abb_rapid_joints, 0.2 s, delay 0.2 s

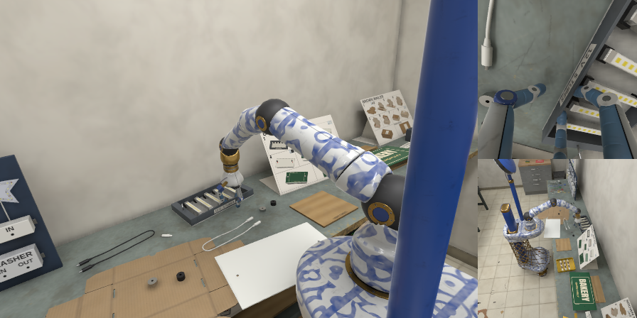R joints -9 60 -11 64 11 51 -4, 680 37 34, 9 -1 -100, 100 3 9, 51, tips 0 -29 147, 24 21 147, -30 27 148. Torso joints 586. Base. Camera -184 465 594, 82 -45 -36, -51 -85 -10
MoveAbsJ [-9.4,59.9,-10.9,64.4,11.1,51.5,-4.0], vmax, fine, tool0;
g_MoveTo 51.4;
Set_thumb [0.0,-29.2,146.7];
Set_index [23.9,21.2,147.3];
Set_middle [-29.6,26.9,148.2];
Set_torso [585.6];
Set_base [0.0,0.0,0.0];

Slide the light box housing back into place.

MoveAbsJ [-10.3,58.4,-11.2,68.0,11.6,50.2,-2.3], vmax, fine, tool0;
g_MoveTo 32.3;
Set_thumb [0.0,-29.2,146.4];
Set_index [24.3,8.9,145.3];
Set_middle [-17.2,0.4,141.2];
Set_base [-0.2,0.0,0.0];
